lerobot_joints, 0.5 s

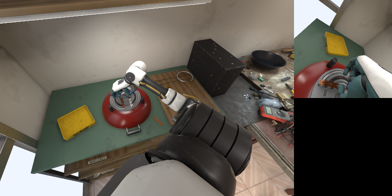R joints 6 42 110 64 -76 -26, 449 -323 166, 3 4 -100, 74 67 5, 13, tips 18 27 107, 18 67 108, 6 44 74, -10 40 66, -21 39 59. Torso joints 455. Base. Head -51 51. Camera 39 -64 732, 40 -49 -78, -78 -63 0
{"j1.pos": 6.5, "j2.pos": 42.2, "j3.pos": 110.0, "j4.pos": 64.0, "j5.pos": -75.6, "j6.pos": -26.5, "grip.pos": 13, "thumb_x.pos": 17.6, "thumb_y.pos": 27.4, "thumb_z.pos": 106.8, "index_x.pos": 17.7, "index_y.pos": 66.7, "index_z.pos": 108.1, "middle_x.pos": 6.0, "middle_y.pos": 43.6, "middle_z.pos": 74.1, "ring_x.pos": -10.3, "ring_y.pos": 40.2, "ring_z.pos": 65.9, "little_x.pos": -21.4, "little_y.pos": 39.3, "little_z.pos": 59.4, "t1.pos": 455.0, "forward.pos": 0.0, "left.pos": 0.0, "turn_left.pos": 0.0, "pan.pos": -51.0, "tilt.pos": 50.9}

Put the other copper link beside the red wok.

{"j1.pos": 10.8, "j2.pos": 39.7, "j3.pos": 101.8, "j4.pos": 71.2, "j5.pos": -81.5, "j6.pos": -45.7, "grip.pos": 13, "thumb_x.pos": 17.6, "thumb_y.pos": 26.9, "thumb_z.pos": 106.3, "index_x.pos": 17.5, "index_y.pos": 66.1, "index_z.pos": 108.3, "middle_x.pos": 6.0, "middle_y.pos": 43.7, "middle_z.pos": 73.9, "ring_x.pos": -10.4, "ring_y.pos": 40.2, "ring_z.pos": 66.1, "little_x.pos": -21.1, "little_y.pos": 39.3, "little_z.pos": 59.4, "t1.pos": 455.0, "forward.pos": 0.0, "left.pos": 0.0, "turn_left.pos": 0.0, "pan.pos": -51.0, "tilt.pos": 50.9}
